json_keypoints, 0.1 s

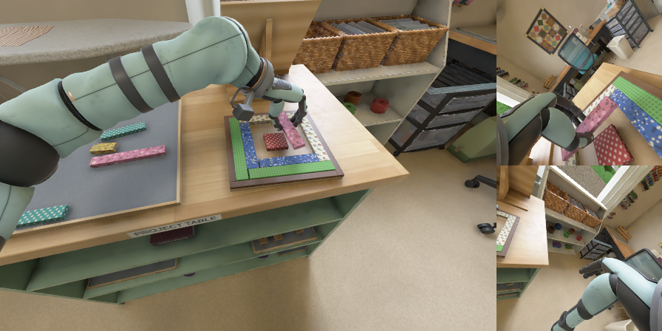R 405 -335 984, -1 10 -99, 82 -56 -7, 81, tips 13 -10 103, 18 89 104, 3 90 105. L 655 -88 837, 13 -16 -98, -26 95 -19, 20, tips 13 -22 104, 18 -55 105, 3 -55 105. Base. Camera 325 -2 1091, 64 0 -77, 0 -100 0
{"right": {"points": [406.3, -347.5, 1103.7, 363.9, -306.7, 987.6, 446.6, -363.6, 981.0], "thumb": [12.6, -10.3, 103.3], "index": [17.8, 89.0, 104.3], "middle": [3.4, 89.6, 105.3]}, "left": {"points": [639.2, -68.4, 954.9, 649.8, -68.6, 833.7, 660.4, -106.5, 841.3], "thumb": [13.0, -22.3, 104.2], "index": [18.1, -54.7, 105.3], "middle": [3.1, -55.2, 105.1]}, "base": [0.0, 0.0, 0.000]}

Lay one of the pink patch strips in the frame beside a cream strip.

{"right": {"points": [406.2, -347.3, 1103.8, 363.8, -306.6, 987.7, 446.6, -363.4, 981.1]}, "left": {"points": [649.0, -88.4, 947.3, 662.4, -100.0, 828.0, 666.3, -124.5, 833.5], "thumb": [13.8, -32.4, 101.6], "index": [17.7, -47.8, 103.5], "middle": [3.3, -52.3, 104.2]}, "base": [-0.2, 0.0, 0.000]}
